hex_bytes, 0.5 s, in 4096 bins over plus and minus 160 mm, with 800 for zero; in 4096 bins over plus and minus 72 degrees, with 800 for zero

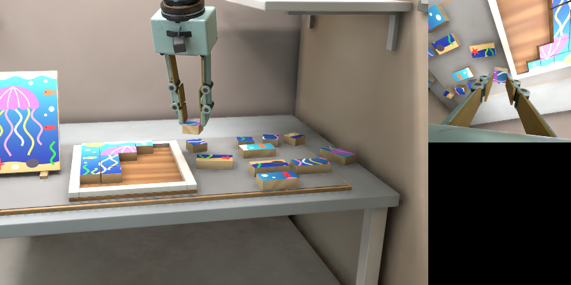R -42 310 1164, 8 96 27, -97 1 25, 38. Base. Camera 1164, 1 31 95, 100 -2 0

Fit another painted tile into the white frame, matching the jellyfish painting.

95693877172C801523D61800800800
